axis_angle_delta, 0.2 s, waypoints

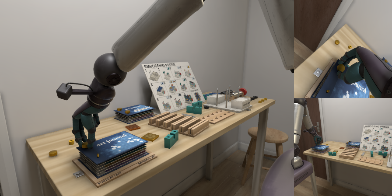R 567 216 65, -1 0 -100, 100 9 -1, 17, tips 15 31 124, 24 63 126, 6 64 124, -10 42 56, -22 42 51. Base. Camera 83 433 298, 71 -67 -21, -69 -72 -3

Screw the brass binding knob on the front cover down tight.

position: 0.1 0.1 0.1; rotation: -0.01 -0.01 -1.00 31.5; gripper: 0.2; thumb: 0.2 1.1 -0.3; index: -0.1 -0.7 -0.2; middle: -0.1 -0.4 -0.1; ring: 0.0 0.0 0.0; little: 0.1 -0.1 0.0
base: 0.0 0.0 0.0
